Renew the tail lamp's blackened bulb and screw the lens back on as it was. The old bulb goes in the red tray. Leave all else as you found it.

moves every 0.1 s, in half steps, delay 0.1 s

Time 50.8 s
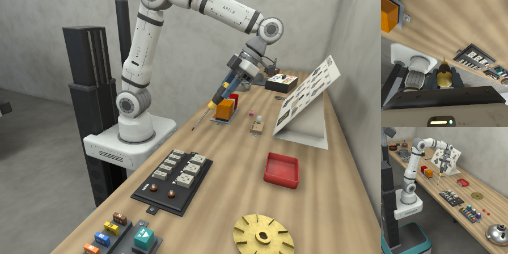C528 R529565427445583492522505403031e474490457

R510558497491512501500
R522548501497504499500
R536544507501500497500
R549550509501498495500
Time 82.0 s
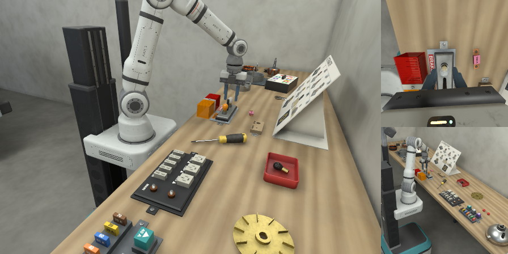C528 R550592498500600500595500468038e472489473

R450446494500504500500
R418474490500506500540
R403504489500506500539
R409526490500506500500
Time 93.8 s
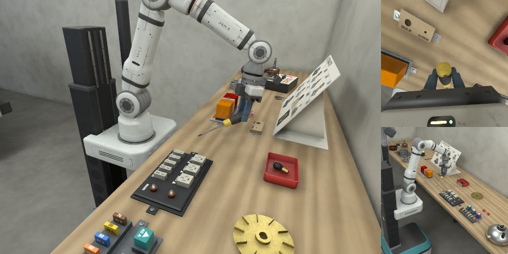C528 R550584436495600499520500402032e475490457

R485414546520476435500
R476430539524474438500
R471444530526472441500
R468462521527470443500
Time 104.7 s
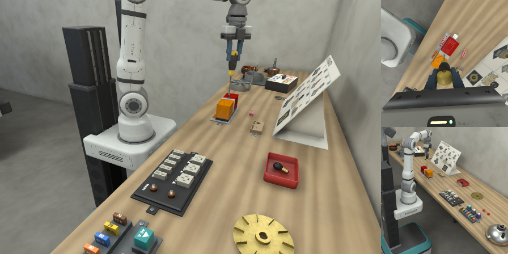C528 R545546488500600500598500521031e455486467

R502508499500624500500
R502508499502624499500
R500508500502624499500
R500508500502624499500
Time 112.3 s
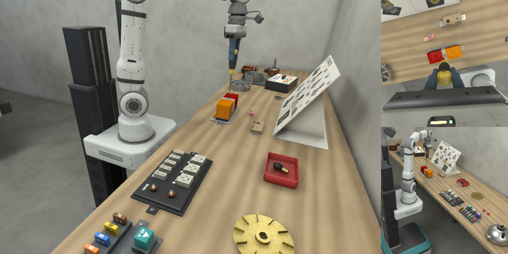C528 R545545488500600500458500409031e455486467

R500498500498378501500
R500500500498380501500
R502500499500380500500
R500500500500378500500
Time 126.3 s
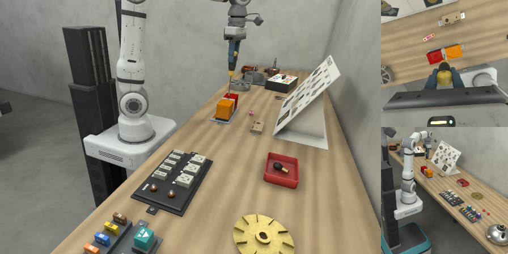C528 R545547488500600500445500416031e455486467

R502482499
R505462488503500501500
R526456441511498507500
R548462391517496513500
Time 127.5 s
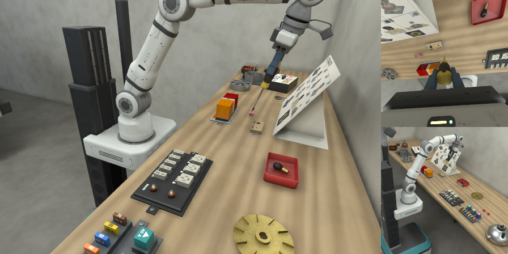C528 R569545429482594528449515415031e491498448

R541594407515496510500
R530604432512498509500
R517586462
R510560485
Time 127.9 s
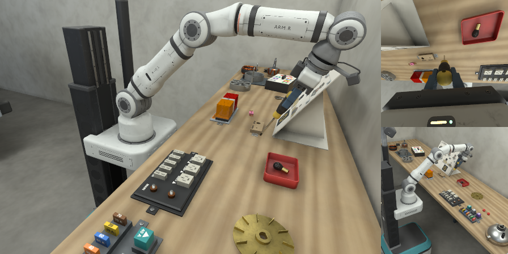C528 R577564410475589537450521416031e508514432

R515538494498500497500
R528530488498500492500
R541530483494502490500
R549538481492504486500
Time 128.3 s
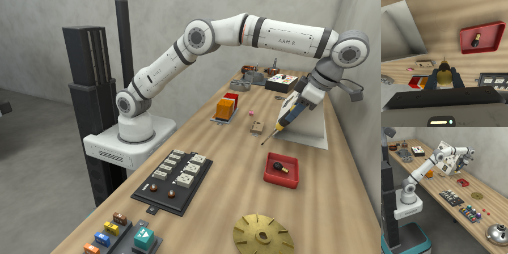C528 R581572407477590537450521416031e512519430

R551546484491504484500
R551552484491504484500
R548552486488504484500
R546554487488504484500
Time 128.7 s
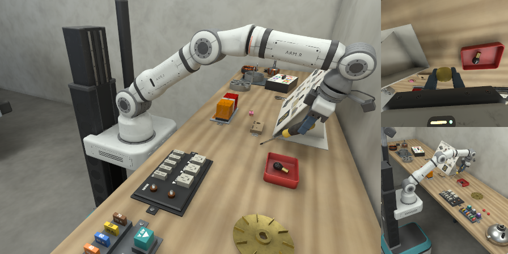C528 R591581404486593533450522416032e517525427

R542558492488502484500
R538562494488502484500
R531560498490504483500
R526558501491504484500
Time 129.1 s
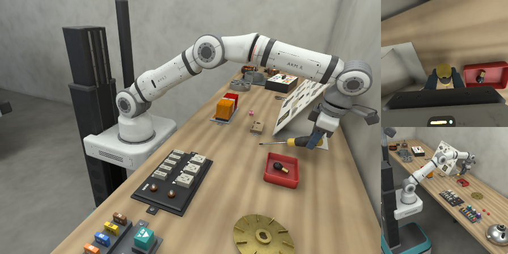C528 R600593402496596527450521416032e519528428

R521550504492502486500
R516544504491502489500
R511536503494502490500
R508528502495502491513
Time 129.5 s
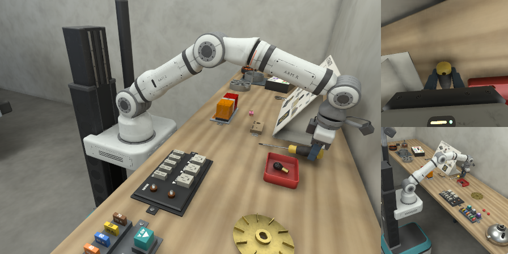C528 R603603402503597522450521416031e519527429

R505516501496502493500
R503506501
hold
hold
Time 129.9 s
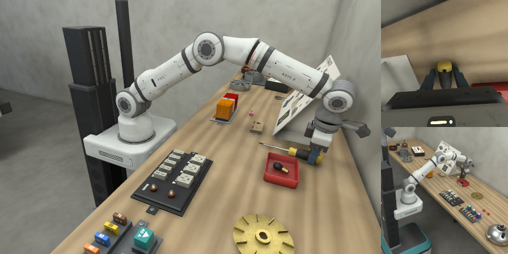C528 R604606403507598520450521416044e519526430

hold
R497480495
R498456492500500500507
R496422489
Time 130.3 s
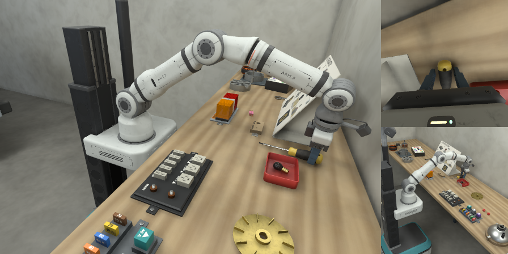C528 R604603402507598520450521416045e518526430

R496400489500500500526
R496388489
R496392493500500500520
R497414495
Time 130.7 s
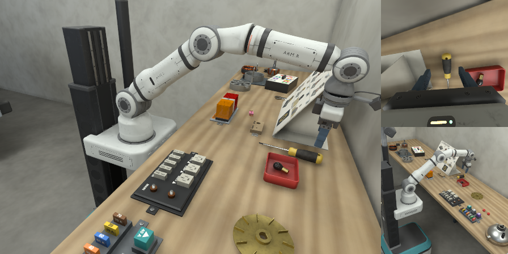C528 R603582400507598520450521416073e516523430

R498440497
R499472498
R499492498
hold
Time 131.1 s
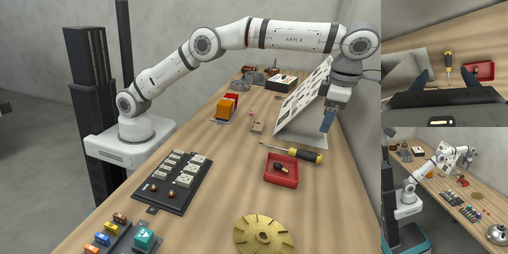C528 R603571399507598520450521416080e516523429

R500500500
hold
hold
hold
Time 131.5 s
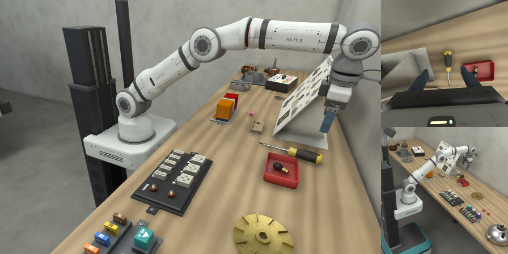C528 R603571399507598520450521416080e516524429

hold
hold
hold
hold
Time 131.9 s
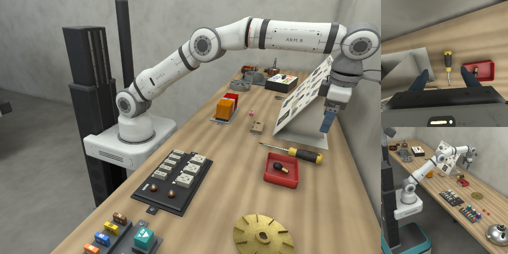C528 R603571399507598520450521416080e516524429

done
